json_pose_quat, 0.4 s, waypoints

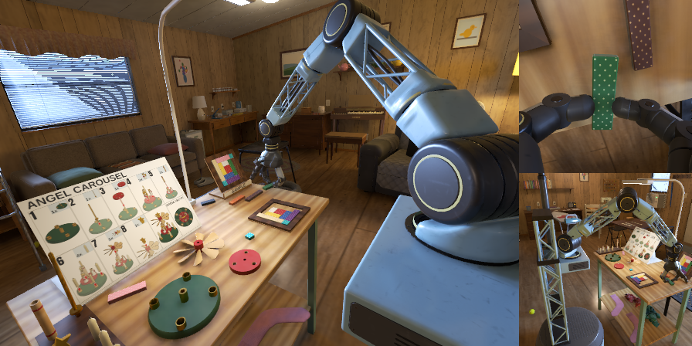R 735 -335 49, 8 -3 -100, 98 -19 8, 17, tips 0 -23 158, 30 115 165, 0 17 160, -30 112 167. Base. Camera 91 484 493, 62 -71 -35, -77 -64 -7
{"arm": {"position": [0.735, -0.335, 0.049], "rotation": [0.038, 0.772, 0.634, 0.021], "gripper": 0.017, "thumb": [0.000, -0.023, 0.158], "index": [0.030, 0.115, 0.165], "middle": [0.000, 0.017, 0.160], "ring": [-0.030, 0.112, 0.167]}, "base": [0.000, 0.000, 0.000]}

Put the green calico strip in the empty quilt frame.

{"arm": {"position": [0.694, -0.317, 0.089], "rotation": [0.059, 0.870, 0.487, 0.037], "gripper": 0.002, "thumb": [0.000, -0.021, 0.157], "index": [0.030, 0.112, 0.168], "middle": [0.000, 0.013, 0.158], "ring": [-0.030, 0.106, 0.171]}, "base": [0.000, 0.000, -0.001]}
